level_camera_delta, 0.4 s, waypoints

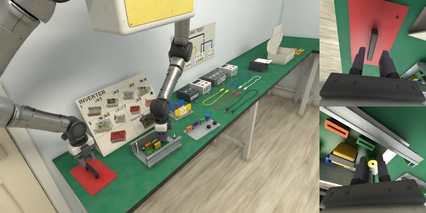R -46 653 787, 0 100 0, 16 0 99, 21. L -375 613 629, 1 100 0, 68 0 73, 34. Base. Camera 694, -5 52 86, 100 10 0

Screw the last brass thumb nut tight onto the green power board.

R500500499500610500494 L500500499 B500500500
